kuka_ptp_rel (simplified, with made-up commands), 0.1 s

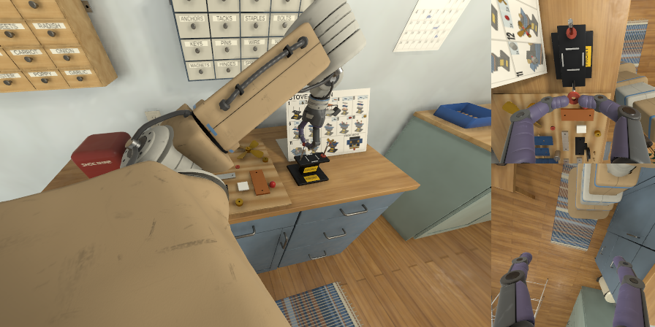R joints 134 27 -94 120 -83 41 95, 295 -182 255, 0 0 -100, 0 100 0, 126, tips 0 -74 146, 0 74 147. L joints 121 0 124 68 69 41 -80, 463 434 165, -1 1 -100, -21 -98 -1, 12, tips 0 16 130, 0 -14 131. Torso joints 540. Base. Head 65 42. Camera 55 76 521, 31 67 -67, 91 -42 0

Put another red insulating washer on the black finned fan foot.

L: PTP_REL {A1 -0.29, A2 0.00, A3 0.00, A4 -0.03, A5 -0.12, A6 -0.26, A7 -0.05}
L: GRIP(0.0)
